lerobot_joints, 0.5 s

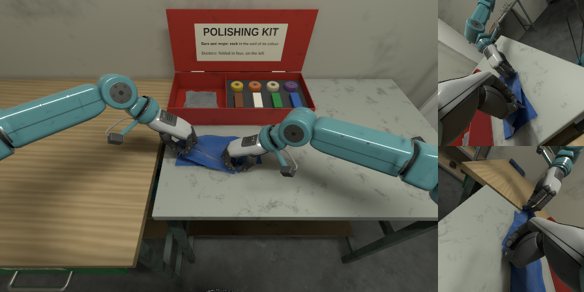R joints 66 35 -80 94 77 -45 -22, 476 -54 833, 2 5 -100, 27 96 5, 5, tips 16 42 120, 21 59 123, 4 63 123. L joints 74 38 -79 89 96 -57 -49, 503 105 885, 8 0 -100, 0 100 0, 0, tips 15 -43 122, 21 -56 125, 5 -55 124. Torso joints 304. Base. Head 0 52. Camera 145 0 1353, 62 0 -78, 0 -100 0
{"right_j1.pos": 65.5, "right_j2.pos": 34.6, "right_j3.pos": -79.8, "right_j4.pos": 93.9, "right_j5.pos": 77.4, "right_j6.pos": -45.4, "right_j7.pos": -22.1, "right_grip.pos": 5, "right_thumb_x.pos": 16.4, "right_thumb_y.pos": 41.6, "right_thumb_z.pos": 120.5, "right_index_x.pos": 21.0, "right_index_y.pos": 58.8, "right_index_z.pos": 122.8, "right_middle_x.pos": 4.1, "right_middle_y.pos": 63.5, "right_middle_z.pos": 123.3, "left_j1.pos": 74.2, "left_j2.pos": 37.9, "left_j3.pos": -78.8, "left_j4.pos": 89.1, "left_j5.pos": 95.8, "left_j6.pos": -56.5, "left_j7.pos": -49.4, "left_grip.pos": 0, "left_thumb_x.pos": 14.5, "left_thumb_y.pos": -43.4, "left_thumb_z.pos": 121.9, "left_index_x.pos": 20.7, "left_index_y.pos": -55.7, "left_index_z.pos": 124.6, "left_middle_x.pos": 4.7, "left_middle_y.pos": -55.3, "left_middle_z.pos": 123.7, "t1.pos": 303.7, "forward.pos": 0.0, "left.pos": 0.0, "turn_left.pos": 0.0, "pan.pos": 0.1, "tilt.pos": 51.7}

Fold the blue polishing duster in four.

{"right_j1.pos": 65.6, "right_j2.pos": 33.7, "right_j3.pos": -79.9, "right_j4.pos": 93.2, "right_j5.pos": 77.1, "right_j6.pos": -45.5, "right_j7.pos": -21.8, "right_grip.pos": 0, "right_thumb_x.pos": 16.2, "right_thumb_y.pos": 45.9, "right_thumb_z.pos": 120.0, "right_index_x.pos": 20.1, "right_index_y.pos": 53.6, "right_index_z.pos": 122.3, "right_middle_x.pos": 4.1, "right_middle_y.pos": 57.9, "right_middle_z.pos": 123.2, "left_j1.pos": 74.2, "left_j2.pos": 37.9, "left_j3.pos": -78.8, "left_j4.pos": 89.0, "left_j5.pos": 95.8, "left_j6.pos": -56.5, "left_j7.pos": -49.5, "left_grip.pos": 0, "left_thumb_x.pos": 16.6, "left_thumb_y.pos": -54.0, "left_thumb_z.pos": 117.8, "left_index_x.pos": 20.1, "left_index_y.pos": -45.8, "left_index_z.pos": 120.5, "left_middle_x.pos": 4.7, "left_middle_y.pos": -52.5, "left_middle_z.pos": 122.4, "t1.pos": 303.7, "forward.pos": 0.1, "left.pos": -0.1, "turn_left.pos": 0.0, "pan.pos": 0.1, "tilt.pos": 51.6}
